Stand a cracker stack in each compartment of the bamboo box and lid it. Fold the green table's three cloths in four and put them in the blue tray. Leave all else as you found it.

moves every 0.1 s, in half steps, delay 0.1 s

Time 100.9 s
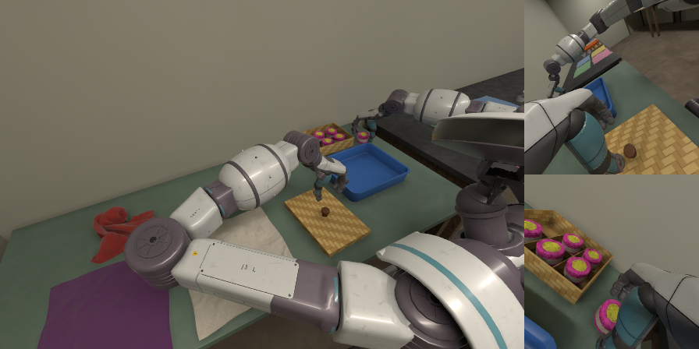C540 R623683538500600500449500586082t521507653i530609654m505609655e721617438 L551657408500600500411500454062t521483653i530401655m506401655e443611321

Rt500505500i500494500m500495500
Rt500505500i500495500m500495500
Ri500495500m500495500
Rt500504500i500495500m500495500
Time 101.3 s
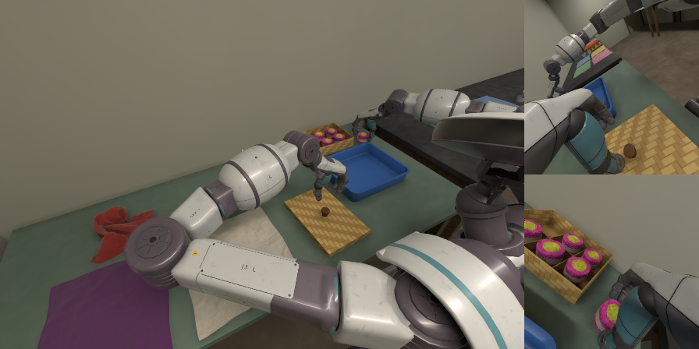C540 R623683538500600500449500586067t521514653i530601654m506603655e721617438 L551657408500600500411500454062t521483653i530401655m506401655e443611321

Rt500504500i500495500m500495500
Rt500504500i500495500m500495500
Rt500504500i500495500m500495500
Rt500504500i500495500m500495500
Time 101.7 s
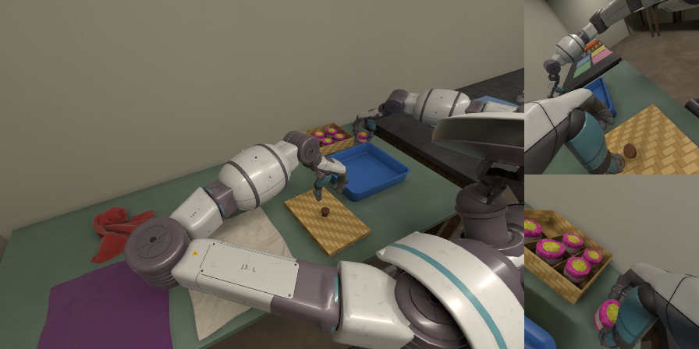C540 R623683538500600500449500586056t521519653i530595654m506596655e721617438 L551657408500600500411500454062t521483653i530401655m506401655e443611321

Rt500499500i500501500m500495500
Rt500501500i500499500m500499500
Rt500506499i500497499
Rt500507499m500500499
Rt500507500i500496500m500498499
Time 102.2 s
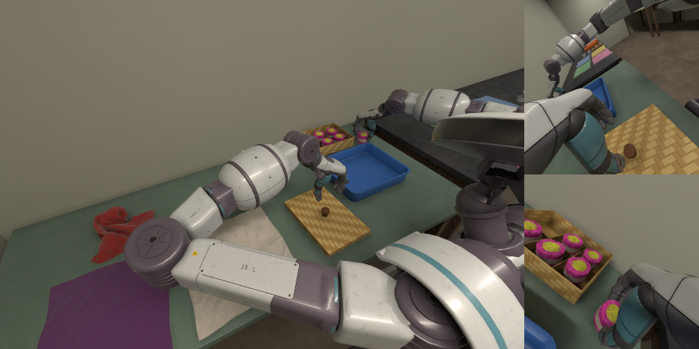C540 R623683538500600500449500586052t521520653i530592654m505593655e721617438 L551657408500600500411500454062t521483653i530401655m506401655e443611321

Rm500497499
hold
hold
R500480500
R500456500
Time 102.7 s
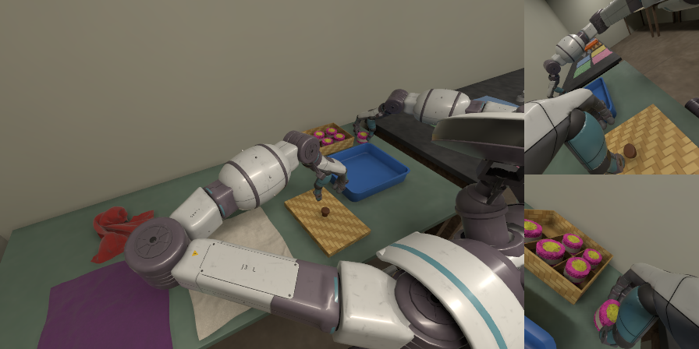C540 R623683538500600500449500586051t521521653i530592655m505593655e721617438 L551657408500600500411500454062t521483653i530401655m506401655e443611321

R500428500e505476496
R498416499500502500500e501470498
R487408499500506500500e493468503
R471418498500510500500e482468510
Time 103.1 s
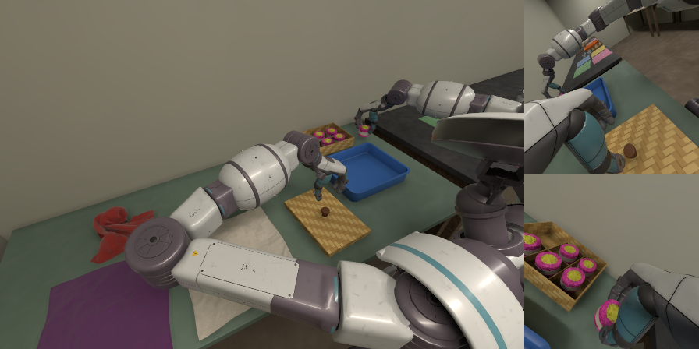C540 R623670538500600500450500586051t521521653i530592655m505593654e722613437 L551657408500600500411500454062t521483653i530401655m506401655e443611322

R444448498498520499500
R421476497498530499500
R411496495500534500500
R408500495501534498500e428484535
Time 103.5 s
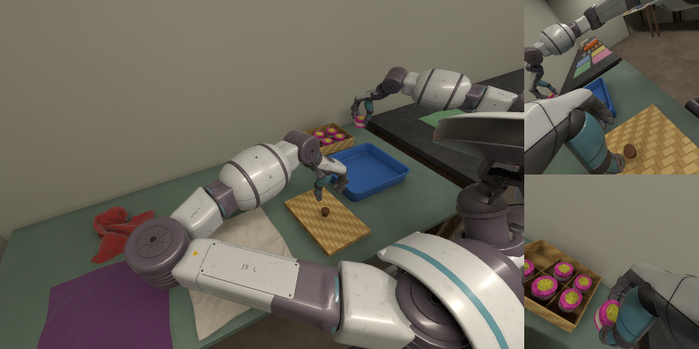C540 R613658537500600499462501593051t521521653i530592655m505593654e714608442 L551657408500600500411500454062t521483653i530401655m506401655e443611321

R409500494501534498500e417484537
R409498494501534498500e415484533
R411500495500534500500e408486532
R411500495500532500500e402488530
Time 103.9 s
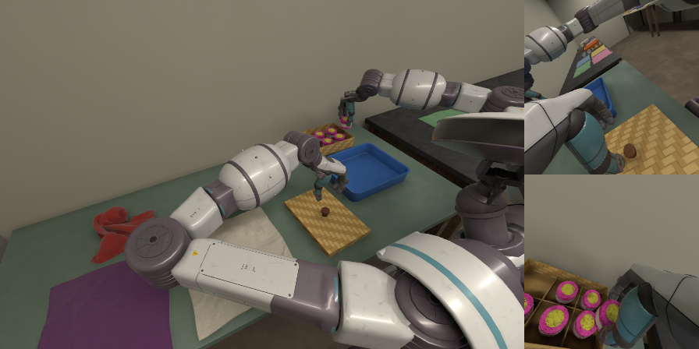C540 R594658536500600499487500599051t521521653i530592655m505593654e697605449 L551657408500600500411500454062t521483653i530401655m506401655e443611322

R409502494501532498500e397494527
R409502494501534498500e393492522
R409498494500534500500e389490517
R412498493501534498500e385494512
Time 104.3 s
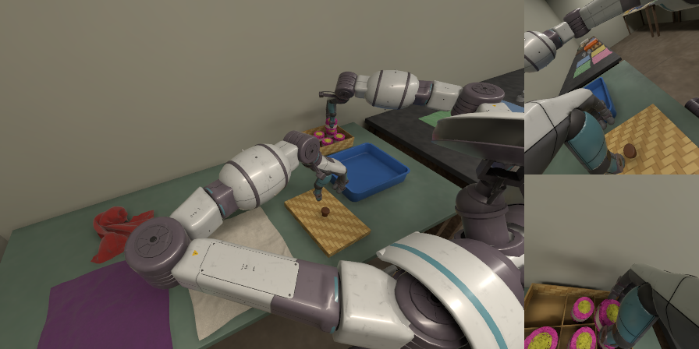C540 R575658535500600499511501599051t521521653i530592655m505593654e676603455 L551657408500600500411500454062t521483653i530401655m506401655e443611322

R412500493501534498500e379496508
R412504493501532498500e377502502
R419512496501530498500e386508496
R431524496500526500500e404508491
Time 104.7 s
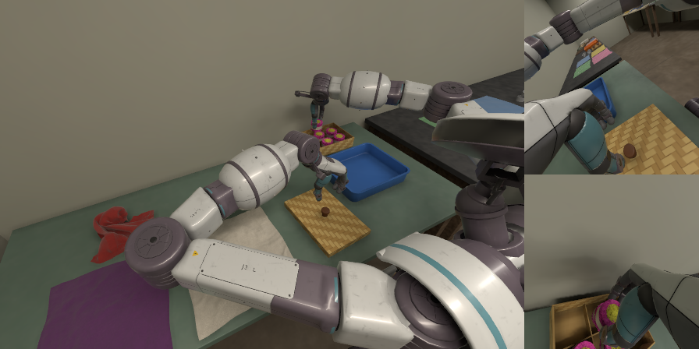C540 R554658533500600499538501592051t521521653i530592655m505593654e645603456 L550657408500600500411500454062t521483653i530401655m506401655e443611322

R459536497e442514494
R486534500503504499500
R502522501
hold
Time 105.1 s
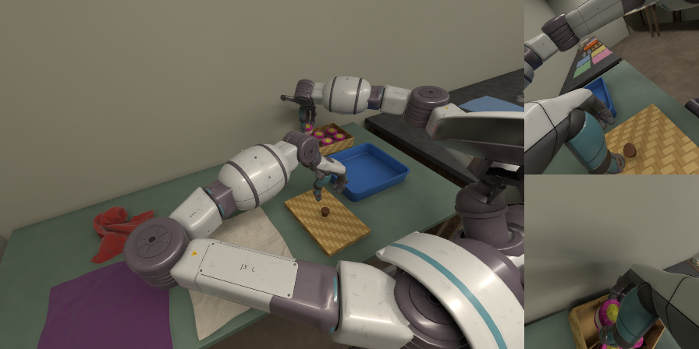C540 R546664533500600500546500589051t521521653i530592655m505593654e637605456 L550657408500600500411500454062t521483653i530401655m506401655e443611321

hold
hold
hold
hold
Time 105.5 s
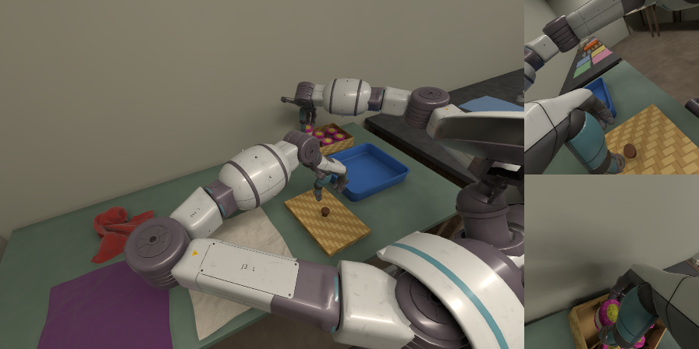C540 R547665533500600500546500589051t521521653i530592655m505593654e638606456 L550657408500600500411500454062t521483653i530401655m506401655e443611321

R500508500
R497518501
R496530500
R497536501
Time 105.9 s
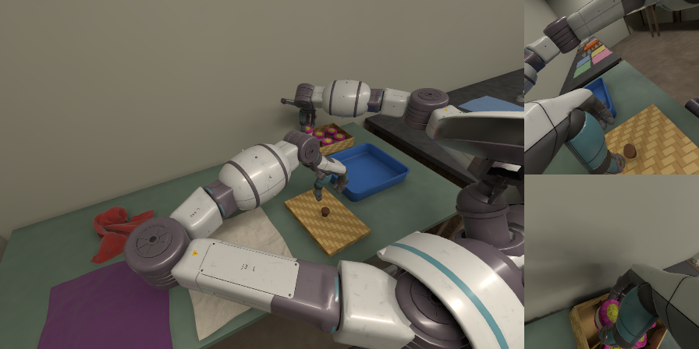C540 R546668533500600500546500589051t521521653i530592655m505593654e637607456 L551657408500600500411500454062t521483653i530401655m506401655e443611321

R500540500
R500542500
R500540500
R500534500e497510501
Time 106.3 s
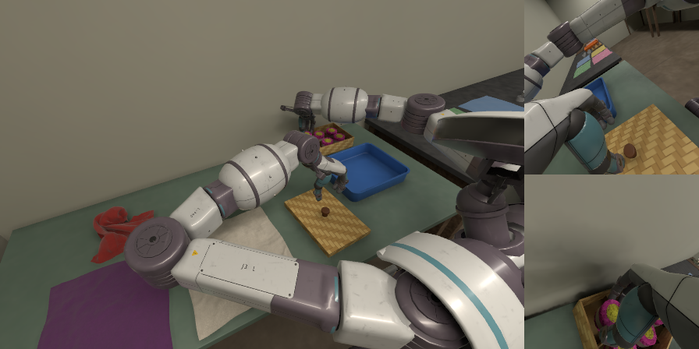C540 R546677533500600500546500589051t521521653i530592655m505593654e637613456 L551657408500600500411500454062t521483653i530401655m506401655e443611321

R500528500
R500518500
R500510500
R500502500
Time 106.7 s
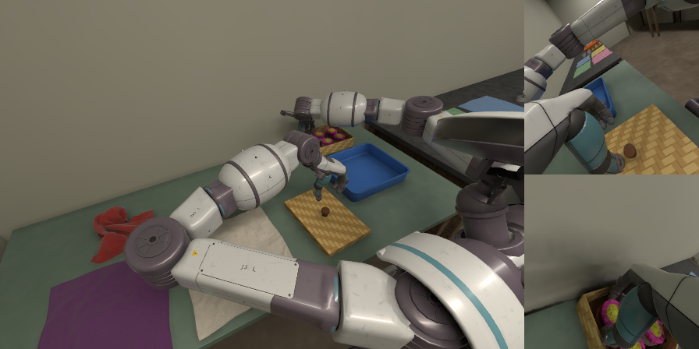C540 R546682533500600500546500589051t521521653i530592655m505593654e637614456 L551657408500600500411500454062t521483653i530401655m506401655e443611321

hold
hold
Rt500503500i500498500m500499500
Rt501500500i500499500m500499500
Rt500499500i500501500m500501500
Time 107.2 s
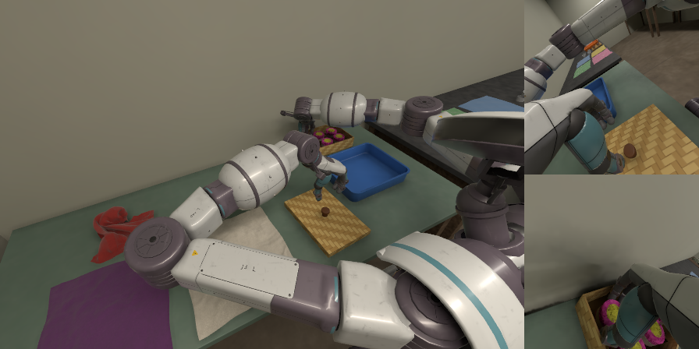C540 R546682533500600500546500589052t521521654i530592655m505593655e637614456 L551657408500600500411500454062t521483653i530401655m506401655e443611321

hold
Rt500499500i500501500m500502500
Rt500499500i500502500m500502500
Rt500495500i500505500m500504500
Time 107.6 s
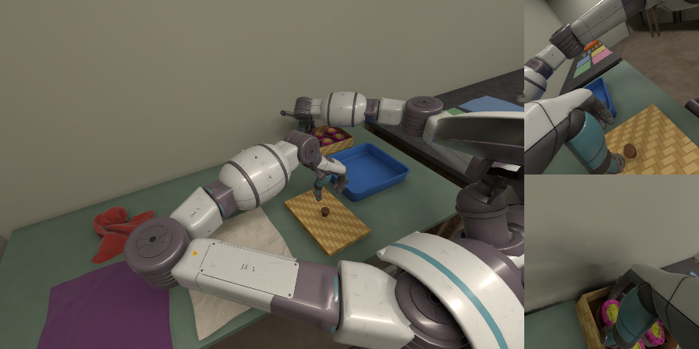C540 R546682533500600500546500589054t521519654i530593655m505595655e637614456 L551657408500600500411500454062t521483653i530401655m506401655e443611321

Ri500504500
hold
hold
hold
